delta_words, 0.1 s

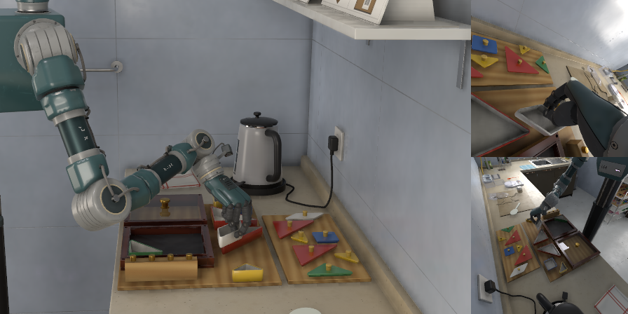R 13 659 1683, 3 100 -2, 81 -4 -58, 0, tips 16 43 124, 23 55 125, 7 54 125, -10 43 56, -22 42 51. Base. Camera 744, 0 27 96, 100 -2 0

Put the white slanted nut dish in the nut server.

R left 44 up 4 away 13 ccw 9t506541474i496478488m497479487r500500500l500500500 B500500500
